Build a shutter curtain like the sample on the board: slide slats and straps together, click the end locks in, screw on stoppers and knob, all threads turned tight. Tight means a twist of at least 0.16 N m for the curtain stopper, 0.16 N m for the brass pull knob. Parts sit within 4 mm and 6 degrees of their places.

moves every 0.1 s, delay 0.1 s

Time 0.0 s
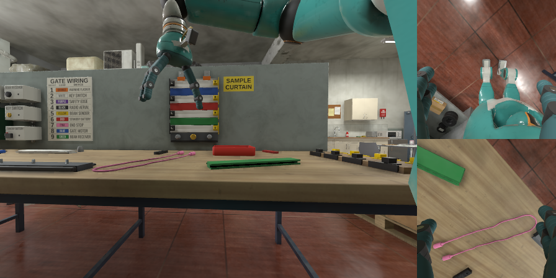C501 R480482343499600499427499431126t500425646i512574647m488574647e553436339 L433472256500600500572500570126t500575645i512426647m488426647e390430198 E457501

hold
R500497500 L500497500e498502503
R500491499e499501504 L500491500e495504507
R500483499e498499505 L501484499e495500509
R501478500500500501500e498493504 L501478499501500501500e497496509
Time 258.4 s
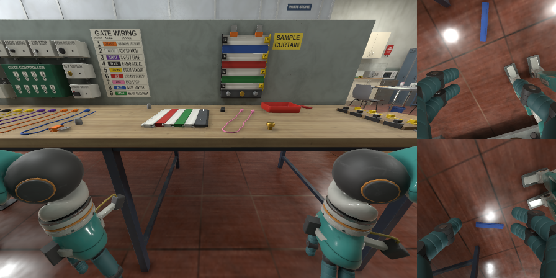C524 R555595291500600500469500405063t500459646i512540646m488539647e615507259 L445595290500600500591500458069t500544645i512457647m488457647e385511254 E500524

R501500500
R501503499 L500502499
R500507498e502508500 L500507498e499505503
R499511498e503515501 L500511498499500500500e498510505
R500514498499500500500e504520501 L500514498e497516505
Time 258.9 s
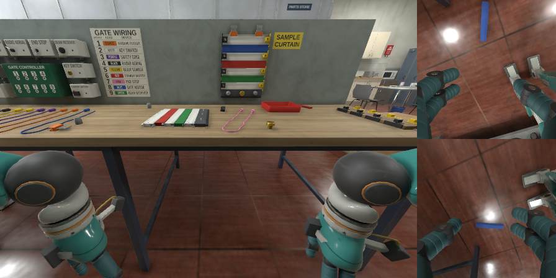C524 R555595290500600499469499405063t500459646i512540646m488539647e615508259 L445595289500600498591499458069t500544645i512457647m488457647e385511255 E500524

R500514500e505521501 L500513501500500500500e496517505
R500518499e505526502 L499517500e496522505
R500520500500501500500e505529502 L500520500e495525505
R500522501e504530501 L500522500e496526505
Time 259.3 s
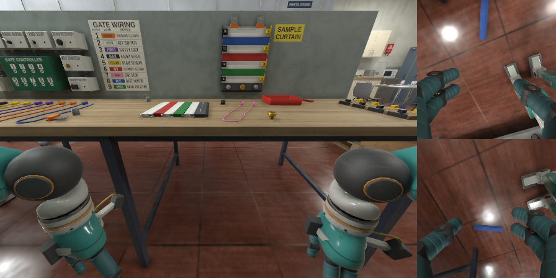C524 R555593290500600498468498405063t500459646i512540646m488539647e617507261 L445593289500600498591499458069t500544645i512457647m488457647e383508258 E500524

R501524501500500500500e503530500 L500524501e497526504
R500523501e502529500 L500523501e498526503
R500520501e503526500 L500520501e498524502
R500518501e503524500 L500518501e498522502
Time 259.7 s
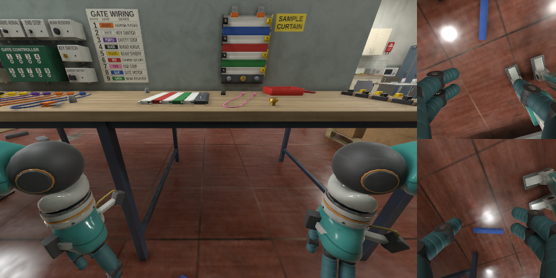C524 R555592292500600498468498405063t500459646i512540646m488539647e618510262 L445592291500600498591499458069t500544645i512457647m488457647e382510261 E500524

R500518500e502523500 L500518501e498521502
R500517500e502522500 L500518500e498521502
R500518501501500500500e502522500 L500518500e498521502
R500520501e501524500 L500519501e498522501
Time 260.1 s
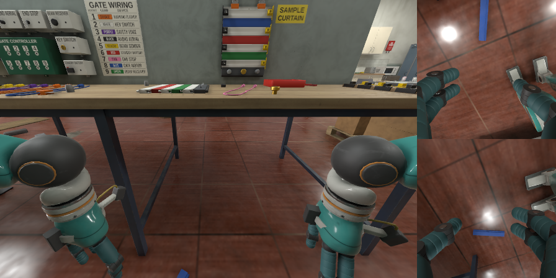C524 R555590293500600499469499405063t500459646i512540646m488539647e619510264 L445590292500600498591499458069t500544645i512457647m488457647e381509263 E500524

R500519501e501523500 L500518501e498521501
R500517501e501522500 L500517501e498520501
R500518501e501522499 L500519501e499521501
R500520500e501522499 L500520500e499521501
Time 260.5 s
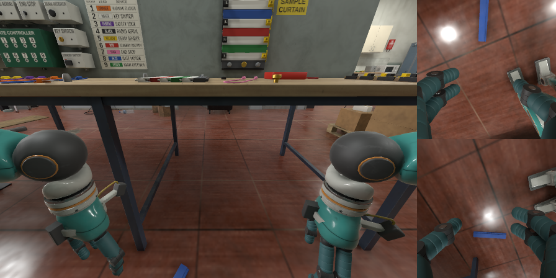C524 R555589295500600499469499405063t500459646i512540646m488539647e619512265 L445589294500600498591499458069t500544645i512457647m488457647e380510265 E500524

R500520500e501522499 L500520500e499520501
R500518500e501522499 L500519500e499520501
R500520500e500523499 L500520500e499521500
R500521501e500523499 L500520501501500500500e499521500
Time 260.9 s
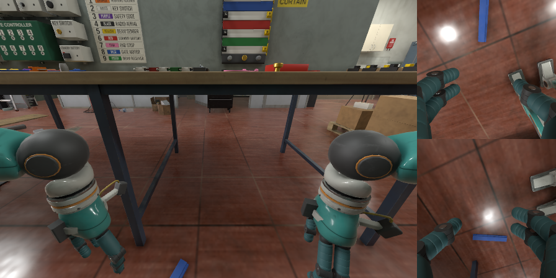C524 R555590296500600499469499405063t500459646i512540646m488539647e620512265 L445589295500600499591500458069t500544645i512457647m488457647e380510266 E500524

R500520501e500522499 L500520501e499520501
R500520500e501521499 L500520500e499520501
R500520500e501521499 L500519500e499521501
R500521500e501523499 L500521500e500522501
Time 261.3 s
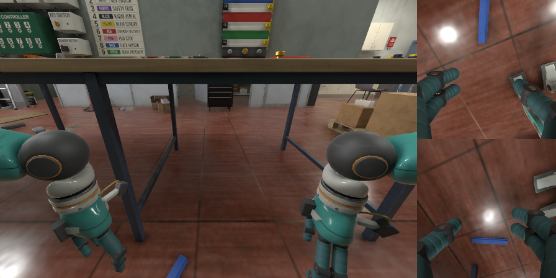C524 R555590296500600499469499405063t500459646i512540646m488539647e620514265 L445590295500600499591500458069t500544645i512457647m488457647e380511266 E500524

R500521500e501523499 L500521500e499522501
R500520500e501522499 L500520500e499521502
R501521500e501523499 L500521500e499521502
R500520500e501523500 L500521500e499522502
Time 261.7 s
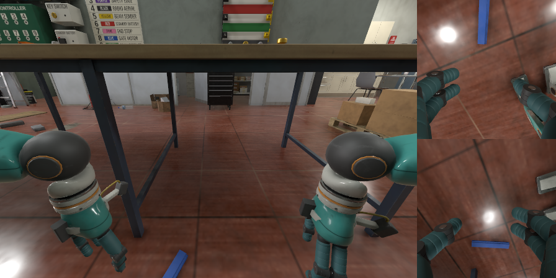C524 R555590296500600499469499405063t500459646i512540646m488539647e620516265 L445590295500600499591500458069t500544645i512457647m488457647e379512267 E500524

R500521500e501524500 L500521501e499523502
R500521500e501524500 L499521501e499523502
R500521500e501524500 L500521500e499523502
R500519501e501523501 L500519500e499522502
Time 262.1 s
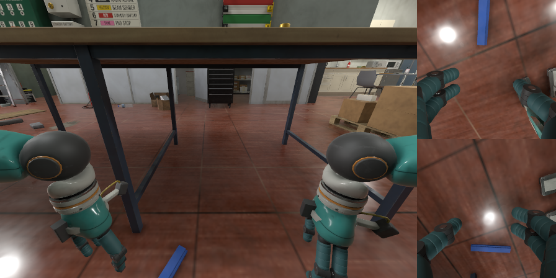C524 R555590296500600499469499405063t500459646i512540646m488539647e620517265 L445590295500600499591500458069t500544645i512457647m488457647e379513268 E500524

R500519500e501523501 L500519500e498522503
R500521500e501525500 L500521500e498523503
R500522500e501526500 L500521500e499524503
R500521500e501525500 L500520501e498524503
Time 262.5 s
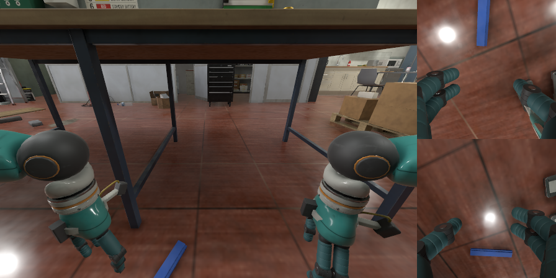C524 R555590295500600499469499405063t500459646i512540646m488539647e621517265 L445589295500600499591500458069t500544645i512457647m488457647e378512268 E500524

R501519500e502524501 L500519501e498523503
R500519501e502524501 L500519500e498523503
R500519501e501525500 L499519500e498523503
R500519500501501500500e501526499 L500519500e498523503
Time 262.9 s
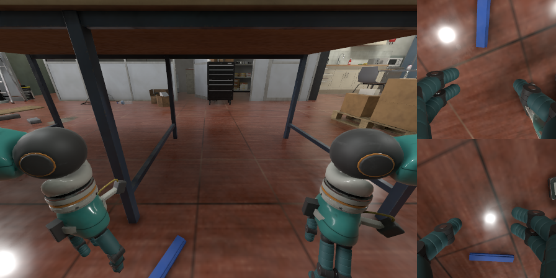C524 R555588295500600499469499405063t500459646i512540646m488539647e621519264 L445588294500600499591500458069t500544645i512457647m488457647e377513269 E500524

R500518500e501525500 L500518501e498523503
R500515501e501524501 L500516501e498522503
R500512500e501520500 L500512500e498518502
R500509500e500515498 L500509500e499512501
